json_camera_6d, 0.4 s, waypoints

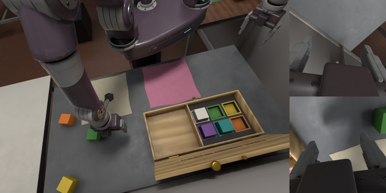R -127 138 603, 12 45 88, -99 9 9, 81. L 486 -273 649, 10 46 88, -66 -63 40, 94. Base. Camera 1475, -10 -46 -88
{"right": {"position": [-0.127, 0.138, 0.603], "rotation": [0.036, 0.888, -0.458, -0.992, 0.086, 0.089], "gripper": 0.081}, "left": {"position": [0.486, -0.273, 0.649], "rotation": [-0.743, 0.626, -0.236, -0.661, -0.632, 0.405], "gripper": 0.094}, "base": [0.000, 0.000, 0.000]}

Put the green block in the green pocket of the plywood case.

{"right": {"position": [-0.246, 0.150, 0.614], "rotation": [-0.007, 0.889, -0.457, -0.994, 0.045, 0.103], "gripper": 0.081}, "left": {"position": [0.486, -0.273, 0.649], "rotation": [-0.743, 0.627, -0.235, -0.661, -0.632, 0.405], "gripper": 0.094}, "base": [0.000, 0.000, 0.000]}
